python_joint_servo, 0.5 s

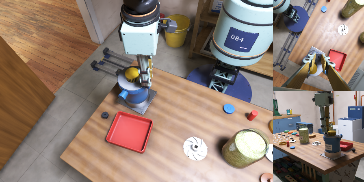R joints 21 32 120 0 29 47, 631 -233 985, 0 0 -100, 93 37 0, 25. Torso joints 157. Camera 955 -18 1481, -43 -36 -83, -51 85 -11
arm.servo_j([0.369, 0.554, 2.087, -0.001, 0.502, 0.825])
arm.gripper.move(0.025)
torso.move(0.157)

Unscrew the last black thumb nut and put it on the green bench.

arm.servo_j([0.367, 0.553, 2.089, -0.003, 0.499, -0.004])
arm.gripper.move(0.000)
